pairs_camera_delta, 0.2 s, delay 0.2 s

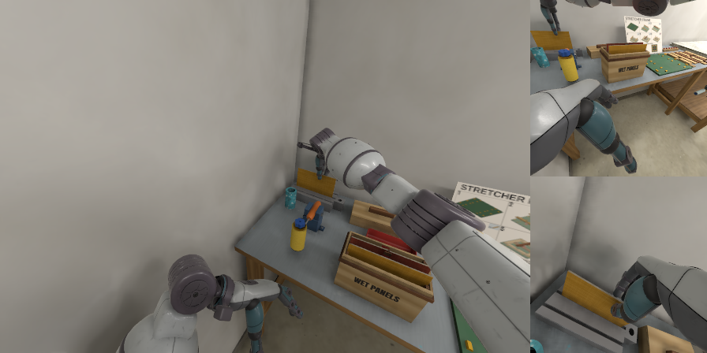R 282 -11 970, 2 84 55, 57 -46 68, 16, tips 21 40 154, 30 76 154, 5 77 154. L 31 369 452, 38 92 5, -67 31 -67, 119, tips 21 14 152, 30 -130 154, 6 -130 154. Base. Camera 645, 0 -86 -51

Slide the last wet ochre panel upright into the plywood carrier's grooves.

R: position x=+0 y=+4 z=+3 rotation rx=+0.1 ry=+0.0 rz=+0.0 thumb thumb_x=+0 thumb_y=+1 thumb_z=-1 index index_x=+0 index_y=+0 index_z=+0 | L: position x=+0 y=+0 z=+0 rotation rx=-0.1 ry=+0.0 rz=-0.1 | base forward=+0 left=+0 turn_left=+0.0
